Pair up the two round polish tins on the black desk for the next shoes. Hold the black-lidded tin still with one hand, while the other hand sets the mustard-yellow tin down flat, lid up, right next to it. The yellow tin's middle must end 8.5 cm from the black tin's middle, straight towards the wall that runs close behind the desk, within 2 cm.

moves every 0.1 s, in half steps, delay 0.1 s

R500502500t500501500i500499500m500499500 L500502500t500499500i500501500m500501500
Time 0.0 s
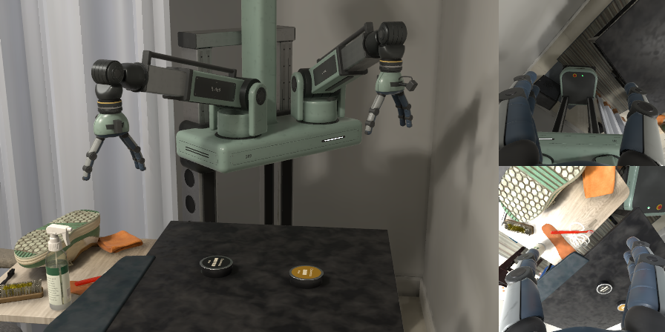C516 R414616657500600500580500560126t500425646i512574647m488574647e428562677 L593597693500600500420500440126t500575645i512426647m488426647e587547716

R510498493500508500500t500511500i500489500m500489500 L489502486497506497500t500489500i500511500m500511500
R528494481500522500500t500509503i500493502m500493502 L473504463490514491500t500490503i500507502m500507502
R549488467500540500500t500503500i500497500m500497500 L451506433481524486500t500497500i500504500m500504500
R570484454500556500500t500501499i500497499m500497499 L433510407473534479500t500499499i500503499m500503499
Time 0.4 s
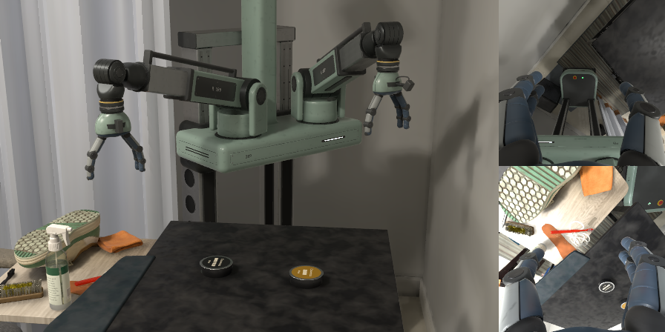C516 R416615655500600500584500554116t500433647i512566648m488566648e429562676 L591597690502600497417500443116t500566647i512433648m488433648e585547715

R583482445500568500500t500500498i500498499m500498499 L420510391467540478500i500502499m500502499
R588480441500572500500t500502499i500498499m500498499 L415512383463544479500t500498499i500503499m500503499
R591482439500574500500t500503500i500498500m500498500 L412512380460544480500t500497500i500501500m500501500
R591482437498574499500t500517503i500487502m500487502 L414514381459546482500t500485503i500513502m500513502
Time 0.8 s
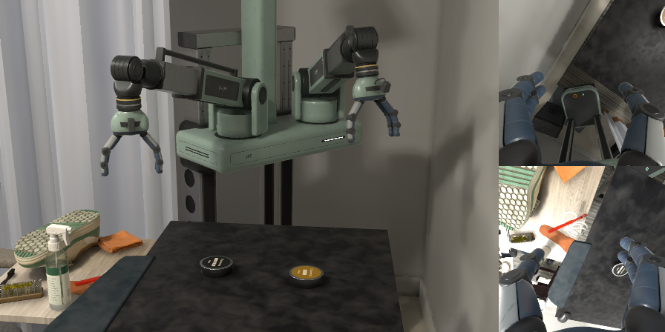C516 R429612646500600500598500520113t500434646i512564647m488564647e439559669 L578599672511597478407502463112t500566646i512436647m488436647e571549710

R591482437498574499500t500502500i500499500m500499500 L412516380459546484500t500499500i500501500m500501500
R591484437498574499500t500511501i500491501m500491501 L414516381458546488500t500490501i500509501m500509501
R593486438501574498500t500493498i500506499m500506499 L415520379455546489500t500506498i500495499m500495499
R593488438501574498500 L417520380454546493500
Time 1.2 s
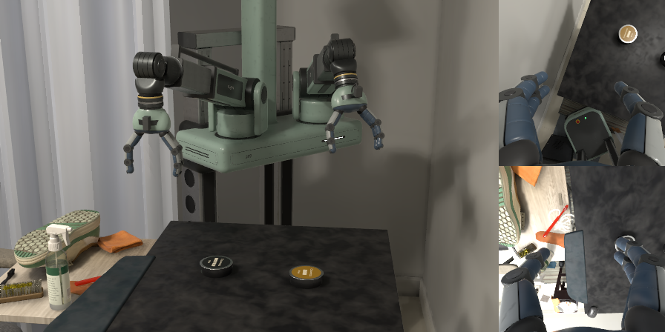C516 R444609635499600500598501479096t500443647i512557648m488557648e451556659 L564601652510588454401505487097t500558647i512443648m488443648e559554705

R593490438501576498500 L419524380454546495500i500494499m500494499
R593494438498576499500 L420526381455544497500
R593498438498574499500 L421530379454544499500
R593504438498574499500 L423534379454544501500
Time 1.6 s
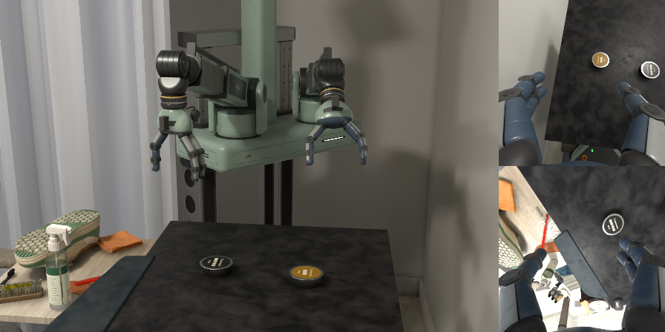C516 R459607624500600500580500440109t500437646i512563647m488563647e463554649 L550604632498574433401507511108t500563646i512438647m488438647e553564699

R591516439500574500500 L425542380455546505500
R586528442500574500500 L429550381454546507500
R570540452500568500500 L441556395458542508500
R549548469498556499500 L458556417466532509500
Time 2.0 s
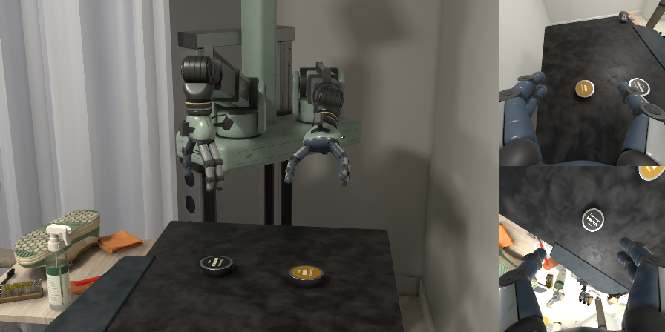C516 R473610614500600501549501413109t500437646i512563647m488563647e475555639 L536611612477556420407510534109t500563645i512438647m488438647e551577688

R528542483498538499500 L478544446475522507500
L491528472
hold
hold
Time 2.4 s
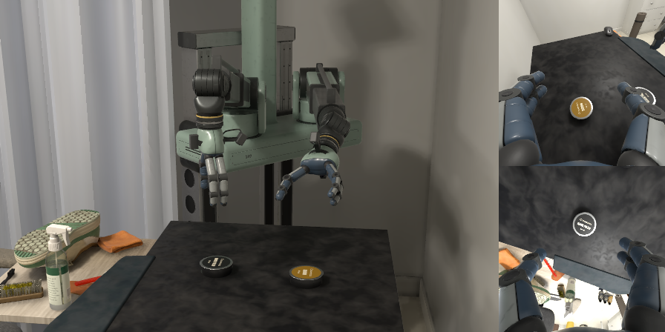C516 R478616611500600500530500405109t500437646i512563647m488563647e480561635 L531617603465544417411512544109t500563645i512438647m488438647e553590679

R501502502500502500500
hold
hold
R499500502
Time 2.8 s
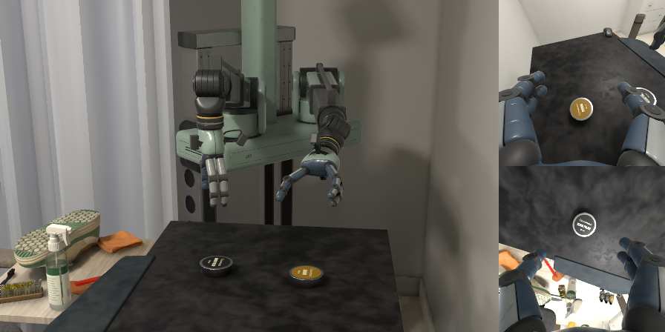C516 R478616611500600500529500404109t500437646i512563647m488563647e480561635 L531617603465544417411512544109t500563645i512438647m488438647e553591679

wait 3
R499500502
hold
hold
R499502502 L499502502
R499510502e498502501 L499510502e499502502
R499524502e498516501 L499524502e499516502
R501542502e498534501 L501542502e500534500
R501558502e499548502 L501558502e500550500
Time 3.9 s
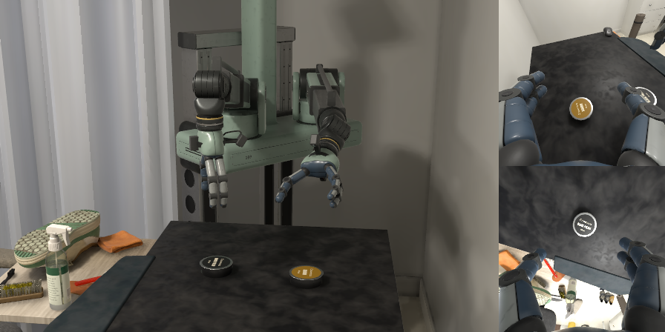C516 R478617611500600500529500404109t500437646i512563647m488563647e480563635 L531619603465544417411512544109t500563645i512438647m488438647e553593679

R502570501e500560500 L501570502e500560500
R500568500e500560500 L499568502e500558500
R500566500e498556499 L499566502e498558499
R499562502e498554501 L499562502e500552500
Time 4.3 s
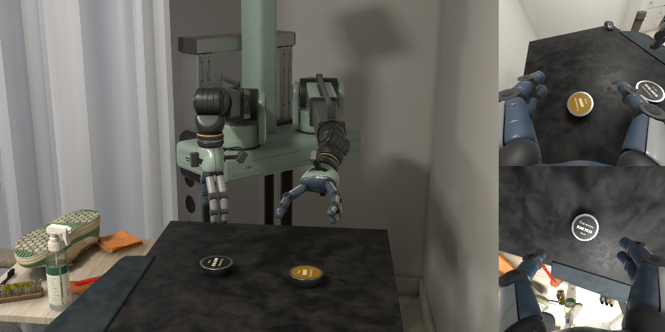C516 R478627611500600500529500404109t500437646i512563647m488563647e480572635 L531629603465544417411512544109t500563645i512438647m488438647e553602679

R499558502e498550501 L499558502e500550500
R499558502e498550501 L500558500e500550500
R499558502e500550500 L500558500e500550500
R501550502e500544500 L502552501e500542500
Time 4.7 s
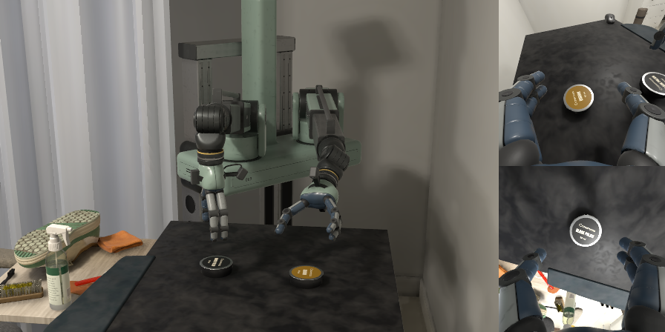C516 R478637611500600500529500404109t500437646i512563647m488563647e480582635 L531638603465544417411512544109t500563645i512438647m488438647e553612679

R502544501e500536500 L501544502e500536500
R502532501e500526500 L501532502e500526500
hold
hold
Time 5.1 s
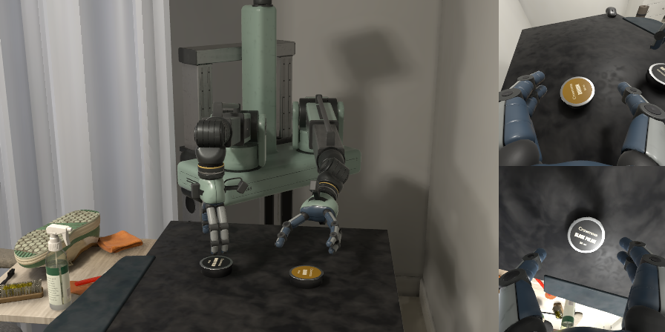C516 R478645611500600500529500404109t500437646i512563647m488563647e480590635 L531646603465544417411512544109t500563645i512438647m488438647e553620679

hold
R499502502
hold
hold
R505520497t500504500i500498500m500498500 L503518488496500501500t500496500i500503500m500503500
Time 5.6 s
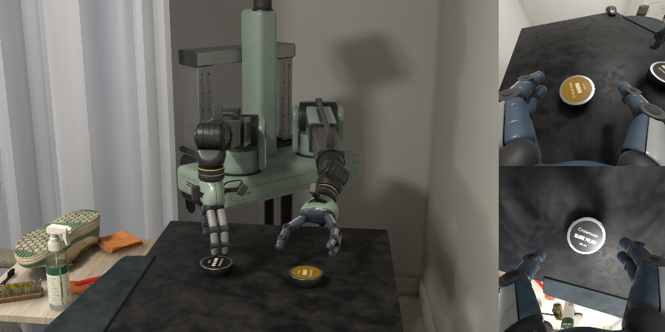C516 R478645611500600500529500404109t500437646i512563647m488563647e480591635 L531647603465544417411512544109t500563645i512438647m488438647e554621679

R510540493t500514500i500490500m500490500 L507536477491500503500t500486500i500512500m500512500
R514556489501498498500t500513500i500490500 L508552467488500505500
R511562491t500509500i500490500m500490500 L504556464486500504500t500491500i500511500m500511500
R508556494t500504500i500490500m500490500 L501550467t500496500i500512500m500512500
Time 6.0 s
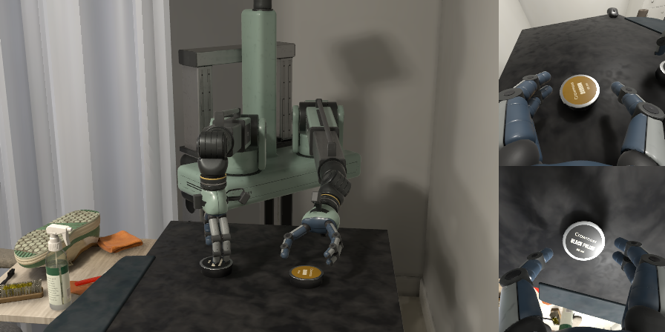C516 R479651610500600500529500404089t500448646i512554647m488554647e481595634 L532652599464539415411512544087t500552646i512448647m488448647e554626677

R505548497498500499500t500502500i500489500m500489500 L499542475t500498500i500512500m500512500
R502534501t500504500i500489500m500489500 L497530482498500501500t500496500i500511500m500511500
R501524502t500506500i500490500m500490500 L497520491t500493500i500505500m500505500
Rt500508500i500496500m500496500 L497512495t500502500i500501500m500501500
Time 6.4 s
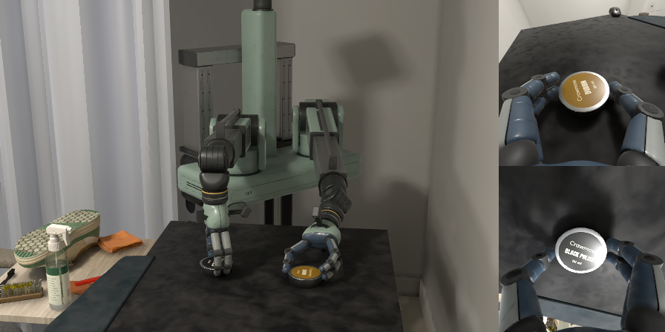C516 R480659609500600500529500404074t500451646i512543647m488543647e482601634 L531658595463536414411513543073t500549646i512460647m488458647e554634673

Rt500498500i500499500m500499500 Lt500498500i500502499m500504499
Rt500502500i500496499m500496499 Lt500494500i500505499m500508499
Rt500507500i500492499m500492499 Lt500490500i500507499m500509499
Rt500510500m500491499
